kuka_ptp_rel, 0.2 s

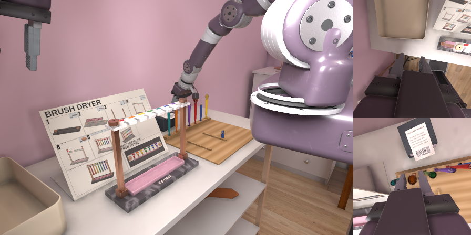R joints 10 47 49 45 0 11 0, 619 -283 159, 44 -8 -89, -17 -99 0, 35. L joints 29 19 7 95 1 43 -40, 468 410 447, 24 12 -96, -16 -97 -16, 42. Torso joints 873. Base. Camera 18 573 486, 54 -77 -35, -82 -57 -1

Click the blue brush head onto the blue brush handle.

R: PTP_REL {A1 -0.19, A2 -4.97, A3 1.57, A4 3.36, A5 -0.06, A6 0.43, A7 0.81}
L: PTP_REL {A1 0.05, A2 -0.07, A3 0.01, A4 0.07, A5 0.04, A6 -0.03, A7 -0.08}
